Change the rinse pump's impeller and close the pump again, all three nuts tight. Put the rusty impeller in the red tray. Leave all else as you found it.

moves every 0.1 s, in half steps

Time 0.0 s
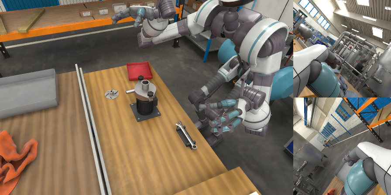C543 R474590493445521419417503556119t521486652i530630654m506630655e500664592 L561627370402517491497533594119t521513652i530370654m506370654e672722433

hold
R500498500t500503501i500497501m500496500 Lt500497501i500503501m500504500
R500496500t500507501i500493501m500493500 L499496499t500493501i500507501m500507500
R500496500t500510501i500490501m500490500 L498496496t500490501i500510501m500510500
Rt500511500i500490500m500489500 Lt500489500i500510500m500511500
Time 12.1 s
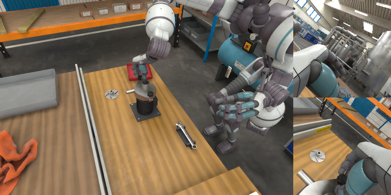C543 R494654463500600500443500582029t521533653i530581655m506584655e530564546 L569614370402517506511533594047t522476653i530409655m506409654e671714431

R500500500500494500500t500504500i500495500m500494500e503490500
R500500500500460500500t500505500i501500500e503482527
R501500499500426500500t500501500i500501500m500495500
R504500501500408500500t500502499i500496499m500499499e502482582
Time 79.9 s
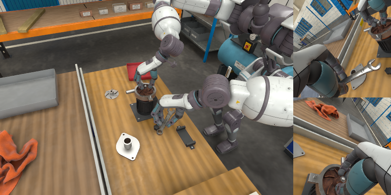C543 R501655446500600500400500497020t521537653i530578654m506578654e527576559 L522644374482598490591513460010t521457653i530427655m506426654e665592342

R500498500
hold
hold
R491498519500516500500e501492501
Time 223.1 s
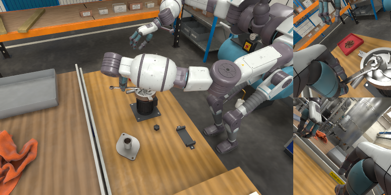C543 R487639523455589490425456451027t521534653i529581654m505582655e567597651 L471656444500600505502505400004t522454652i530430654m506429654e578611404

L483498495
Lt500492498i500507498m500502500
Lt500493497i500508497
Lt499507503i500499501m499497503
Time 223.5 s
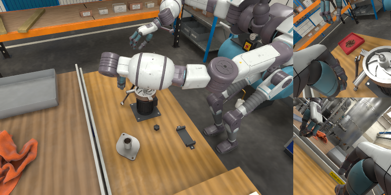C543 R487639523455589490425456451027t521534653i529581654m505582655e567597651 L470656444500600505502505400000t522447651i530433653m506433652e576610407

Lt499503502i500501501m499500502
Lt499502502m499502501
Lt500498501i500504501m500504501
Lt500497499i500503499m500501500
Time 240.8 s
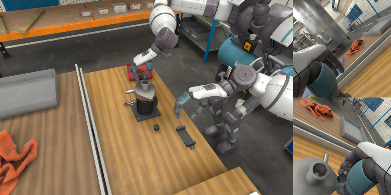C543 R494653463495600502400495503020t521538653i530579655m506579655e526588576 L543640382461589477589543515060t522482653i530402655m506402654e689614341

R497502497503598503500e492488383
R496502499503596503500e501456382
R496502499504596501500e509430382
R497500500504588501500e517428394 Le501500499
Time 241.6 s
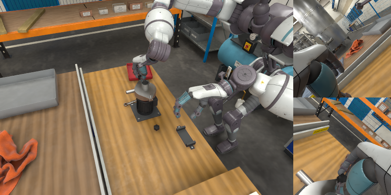C543 R494653463500600506444495583020t522538653i530579655m505578655e528572544 L543640382460589477589543515060t522482653i530402655m506402654e689613341

R500494500
hold
R496494502500496500500t501514496i499490497m501494497
R481496507493482499500t500504499i500497499m500498499e506466524
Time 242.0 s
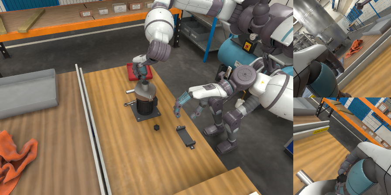C543 R494653463500600506443495582020t522538653i530579654m505578655e528572544 L543640382460589477589543515060t522482653i530402655m506402654e689613341

R465498512490468499500t501500500i500501500m500501500e505462545
R456498517493460499500t502501500e501478552
R457504521497460497500i500505501m500503501e499492555
R467504527499460499500t498506498e496504564
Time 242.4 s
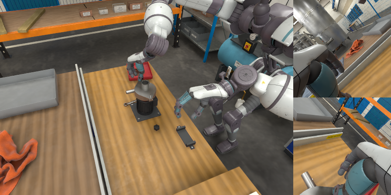C543 R486652464500600501424500565029t526530655i530580654m505579655e529567553 L544640382460589477589543515060t522482653i530402655m506402654e689613341

R483504531500458500500t496504498i500504500m500504500e497510570
R500504530500458500500t493498499i500506500m500507500e500508572
R514502523500458500500t490494500i500504500m500505499e503498565
R525504511500458500500t489490500e506492556
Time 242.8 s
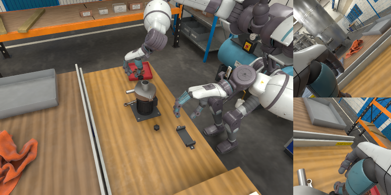C543 R484652469500600501410500544025t527539652i530585655m505584655e529568567 L543640383460589477589543514060t522482653i530402655m506402654e689613341

R531504498500458500500t491488501
R533504484500458500500t495487502
R527504473499458499500t499490502
R517502467499458499500t502494501
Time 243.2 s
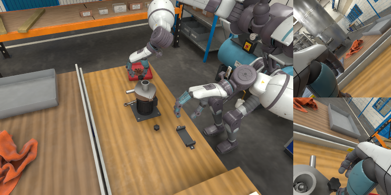C543 R490653467499600501401499512038t515527653i530585655m505585654e529567574 L543640382460589477589543515060t522482653i530402655m506402654e689613341

R507500463499460499500t504498501e500502506
R494500462500460500500t505503500e500500503
R485500465500460500500t505506500e499508504
R477502474499460499500t505509499e499510513
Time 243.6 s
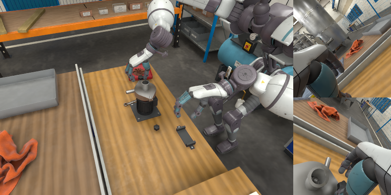C543 R490652459499600501402499482044t519521654i530585655m505585654e529568574 L544640382460589477589543515060t522482653i530402655m506402654e689613341

R470502486499460499500t504512499
R466502499499462499500t501514498
R471504511499460499500t496515498
R481504524499460499500t492510498
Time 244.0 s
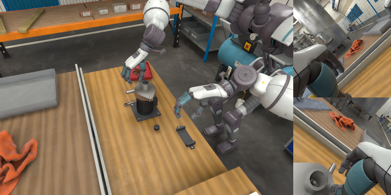C543 R485652456500600501411500455031t531534653i530585655m505585654e529571579 L544640382460589477589543515060t522482653i530402655m506402654e689612341

R492502530500460500500t489504500e508510553
R509502529500458500500t489496501e510508552
R522504523499458499500t492491502e511506550
R533504514499460499500t496489502
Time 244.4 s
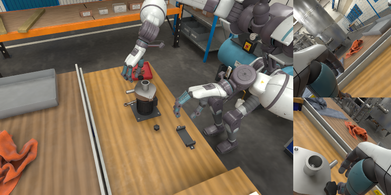C543 R486652462499600500428500431024t517541651i530585655m505585654e531572589 L543640383460589477589543514060t522482653i530402655m506402654e689612342

R538502502500460497500t500489502
R539500487500460497500t503490502
R534500477499466499500t506493501
R523500472499480499500t508497501
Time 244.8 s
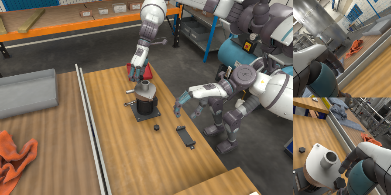C543 R493652461499600500450499414040t514525654i530585655m505585654e532574592 L543640383460589477589543514060t522482653i530402655m506402654e689613341

R511502470t509502500
R503502479t508507500
Rt506510499
Rt503512499
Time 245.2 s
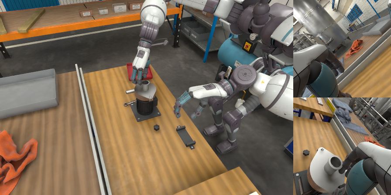C543 R495652457499600500452500412043t524522654i530585655m505585654e531575589 L543640382460589477589543515060t522482653i530402655m506402654e689613341

Rt500512498
Rt498512498
R494502489t497511498e498494487
R483502480t496511498
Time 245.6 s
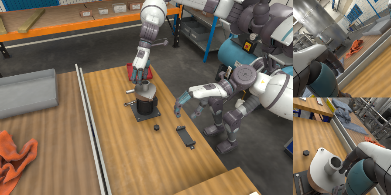C543 R495652456500600499452499412036t527529653i530585655m505585654e531575589 L543640383460589477589543515060t522482653i530402655m506402654e689613341

R475500480t494510498
R467502489t492507499
R463502505t491503499
R467502516t492498500
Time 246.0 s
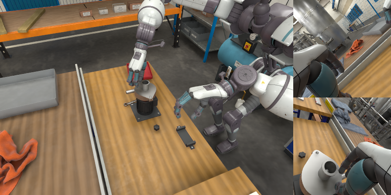C543 R490652453500600500452499412024t523541651i530585655m505585654e529576585 L543640382460589477589543515060t522482653i530402655m506402654e689612341

R476502527t494494501
R488502532t496491502
R502504534t498490502e507498525
R513504530t500490502
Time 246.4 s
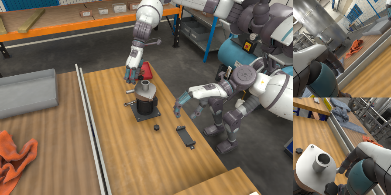C543 R486652459499600499452499412029t516536652i530585655m505585654e530576590 L543640382460589477589543515060t522482653i530402655m506402654e689613341

R524502521t502492501
R529498510t504493501
R530500497t506496501
R527500484t506498501
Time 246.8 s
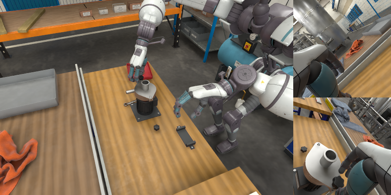C543 R491653462499600499452499412038t517527653i530585655m505585654e532576593 L543640383460589477589543515060t522482653i530402655m506402654e689613341

R519500476t505501500
R511500470t504504500e494490473
R497502468t503506499
R484500470t502509499
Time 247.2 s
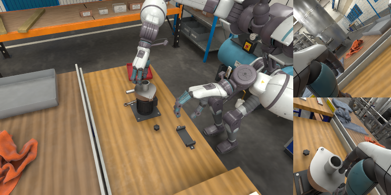C543 R494652457499600500452499412044t524521654i530585655m505585654e531574589 L543640383460589477589543515060t522482653i530402655m506402654e689613341

R473502479t499512499
R466502490t496513498
R462502503t492511498
R463502518t490507499
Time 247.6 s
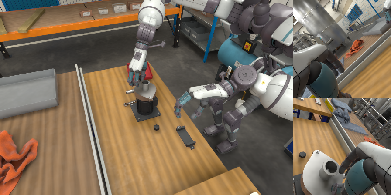C543 R490653453500600500452500412029t530536652i530585655m505585654e529576585 L544640382460589477589543515060t522482653i530402655m506402654e689613341

R472500528t488500500
R486504536t489494501e506502524
R499504543t492490501e510496536
R510504549t496488502
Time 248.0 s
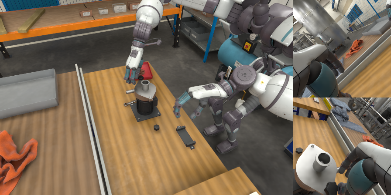C543 R486652458499600500452499412024t518541651i530585655m505585654e531576590 L543640382460589477589543515060t522482653i530402655m506402654e689613341

R527500535t499490502
R547500513t504496501
R542500498t505499500
R520500496t505501500
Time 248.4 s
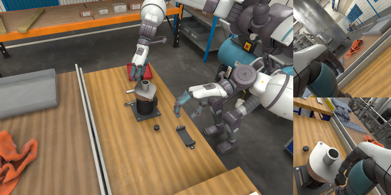C543 R493653464499600499452499412035t518530653i530585655m505585654e532576596 L543640383460589477589543514060t522482653i530402655m506402654e689613341

hold
hold
hold
hold
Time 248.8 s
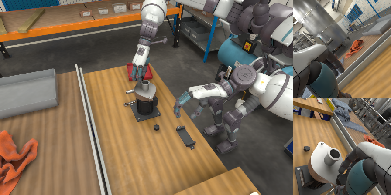C543 R494653464499600500452499412034t521531653i530585655m505585654e532576596 L543640382460589477589543515060t522482653i530402655m506402654e689613341

R501502499
Rt500502500i500498500m500498500
R501502499500502500500t500505500i500495500m500495500
hold
